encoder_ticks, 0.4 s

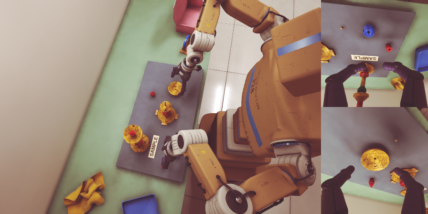R joints 120 19 -113 112 -61 -1 71, 435 -124 899, 33 13 -94, -38 93 0, 95, tips 0 -56 146, 0 55 146. L joints 124 30 -115 108 -68 5 76, 466 228 926, 33 -2 -95, 2 100 -1, 34, tips 0 26 130, 0 -25 131. Torso joints 415. Base. Camera 393 382 1853, 11 -37 -92, -99 -9 -8
3417,2261,764,3327,1354,2042,2858,95,0,-56,146,0,55,146,3464,2387,735,3279,1277,2101,2912,34,0,26,130,0,-25,131,415,0,0,2048

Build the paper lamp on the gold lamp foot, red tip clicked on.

3418,2261,764,3327,1354,2042,2858,95,0,-57,146,0,56,146,3410,2462,691,3286,1305,2023,2866,34,0,25,130,0,-25,131,415,0,0,2048
